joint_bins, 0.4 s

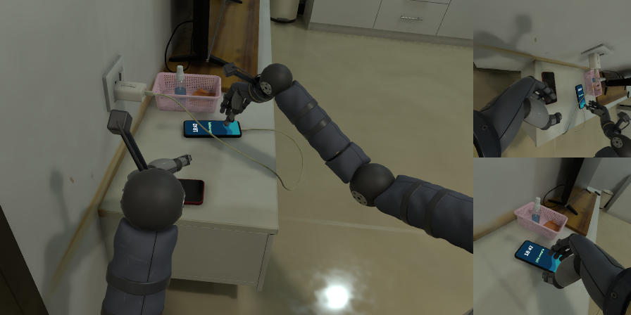R joints 65 12 -21 63 11 -79 52, 782 -221 448, 27 27 -93, 83 -56 7, 37, tips 15 21 124, 21 73 126, 4 73 125, -12 74 122, -27 75 109. L joints 51 22 -19 117 46 -97 126, 578 82 562, 35 -89 -27, -65 -44 62, 32, tips 15 -23 124, 21 -70 125, 4 -71 125, -12 -71 122, -27 -74 110. Torso joints 86. Camera 156 360 983, 55 -56 -62, -66 -74 9

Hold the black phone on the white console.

124 132 133 126 135 141 121 146 128 123 128 128 134 128 128 133 128 128 133 128 128 134 128 128 128 128 128 128 128 128 87 128 128 128 128 128 128 128 128 128 128 128 128 128 128 128 128
